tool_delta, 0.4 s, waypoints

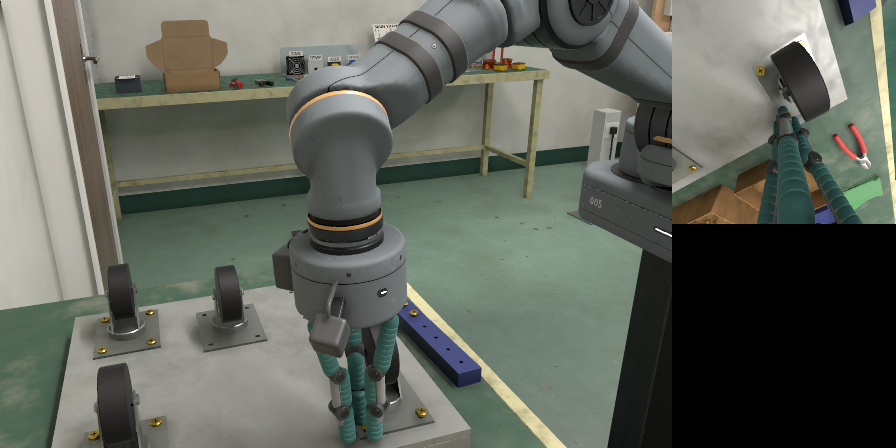R 15 390 472, 5 100 3, 85 -6 52, 14. Base. Camera 1215, -1 36 93, 100 2 0

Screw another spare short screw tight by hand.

R501500499500500500515 B500500500
